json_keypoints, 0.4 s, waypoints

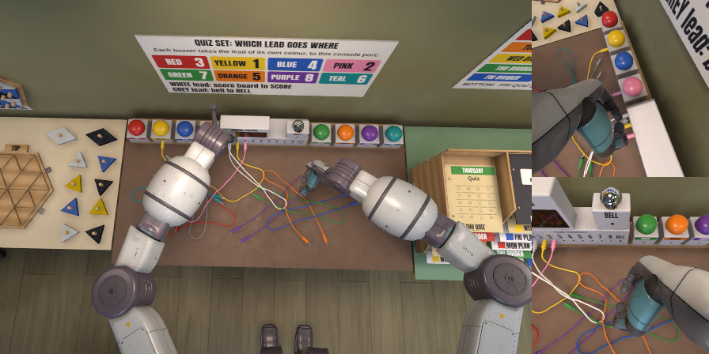R 770 15 98, -40 48 -78, 78 -26 -57, 10, tips 24 37 133, 26 80 136, 9 54 92. L 919 280 140, 30 -54 -79, 8 -81 58, 0, tips 25 -43 133, 28 -68 136, 9 -55 79. Base. Camera 550 147 1236, 22 0 -98, 3 -100 1
{"right": {"points": [818.0, -43.5, 191.2, 758.0, 18.5, 106.5, 781.5, 10.7, 89.4], "thumb": [23.7, 36.9, 132.9], "index": [26.4, 80.4, 135.6], "middle": [8.7, 54.3, 92.5]}, "left": {"points": [882.6, 345.1, 234.0, 919.8, 272.4, 145.5, 918.3, 288.6, 133.8], "thumb": [24.6, -43.0, 132.6], "index": [27.6, -67.8, 135.9], "middle": [9.0, -55.3, 79.1]}, "base": [0.0, 0.0, 0.000]}

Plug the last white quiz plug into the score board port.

{"right": {"points": [818.5, -43.5, 190.7, 758.5, 18.6, 106.1, 782.1, 10.8, 88.9], "middle": [8.7, 54.3, 92.6]}, "left": {"points": [886.6, 344.2, 235.0, 923.8, 271.5, 146.5, 922.3, 287.7, 134.8], "thumb": [28.5, -63.6, 121.7], "index": [31.6, -47.8, 123.9], "middle": [9.0, -56.2, 78.3]}}
